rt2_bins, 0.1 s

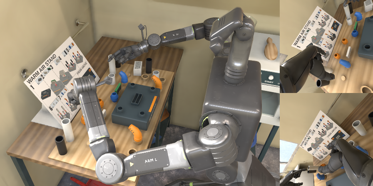R 553 -289 233, 33 94 -13, 85 -35 -39, 52, tips 15 1 124, 15 93 125, 6 44 74, -10 40 66, -21 39 60. L 571 36 196, 0 0 -100, -75 66 0, 53, tips 15 0 125, 15 -93 126, 6 -43 74, -10 -40 66, -22 -39 60. Base. Camera 90 770 1009, 23 -72 -65, -95 -31 0

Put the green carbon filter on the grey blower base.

0 133 124 132 154 135 110 117 128 128 128 128 128 128 128 128 128 128 128 128 128 128 128 127 120 122 128 128 114 114 128 128 128 128 128 128 128 128 128 128 128 128 128 128 128 128 128 128
